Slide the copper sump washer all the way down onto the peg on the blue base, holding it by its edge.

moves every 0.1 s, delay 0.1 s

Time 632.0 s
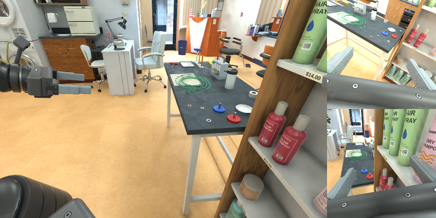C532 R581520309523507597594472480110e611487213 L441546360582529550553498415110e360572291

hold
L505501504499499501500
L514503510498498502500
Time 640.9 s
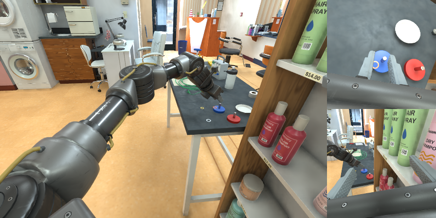C532 R581520309523507597594472480110e611487213 L569595426564570531546498411028e479548363

L496505501503519495500
L498507500503519495500
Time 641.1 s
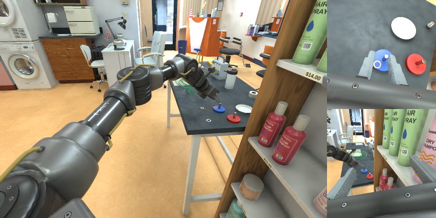C532 R581520309523507597594472480110e611487213 L568596427571567521530498405028e476550364

L499507499502517495500
L499507499502513496500
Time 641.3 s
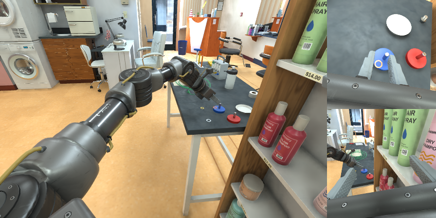C532 R581520309523507597594472480110e611487213 L567597427575565515520499402028e477551364

L499505499502510497500
hold
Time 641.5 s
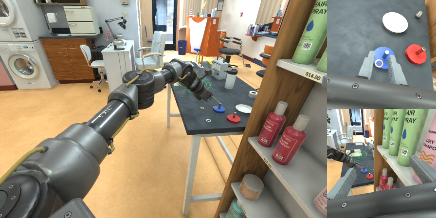C532 R581520309523507597594472480110e611487212 L567599427578562509512500401028e479552364

hold
hold
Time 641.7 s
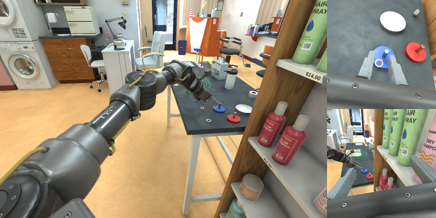C532 R581520309523507597594472480110e611487213 L567599426578562507509500400028e481553363

L501506500
L502512500
L502514500
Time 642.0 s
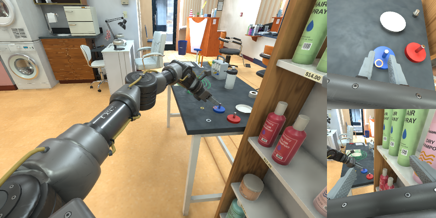C532 R581520309523507597594472480110e611487213 L567600426578562507509500400028e482554363

L502511500
L501507500
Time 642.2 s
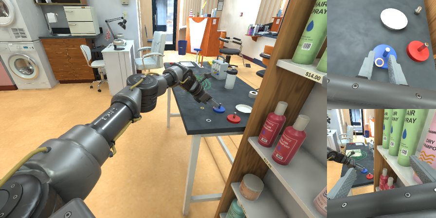C532 R581520309523507597594472480110e611487213 L568603426578562507509500400028e482555363

L500505500
L500503500
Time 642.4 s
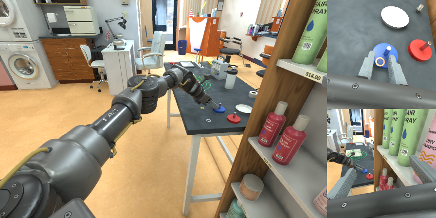C532 R581520309523507597594472480110e611487213 L568604426578562507509500400028e482556363

hold
hold
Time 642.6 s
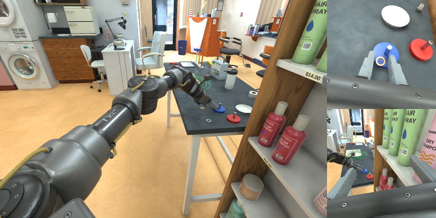C532 R581520309523507597594472480110e611487213 L568605427578562507509500400028e482557363

hold
L500501500500500500497
hold
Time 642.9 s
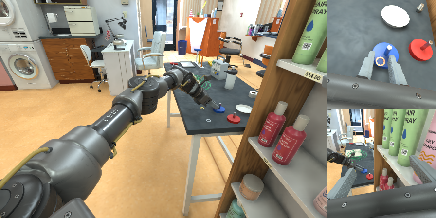C532 R581520309523507597594472480110e611487213 L568605427578562507509500400028e482557363

hold
L500501500500500500497
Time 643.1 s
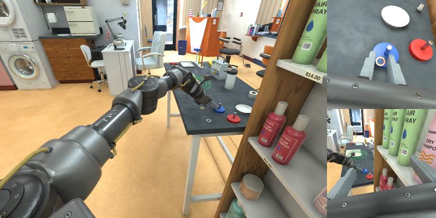C532 R581520309523507597594472480110e611487213 L568605427579561507509500400025e482557363

hold
L500501500500500500497
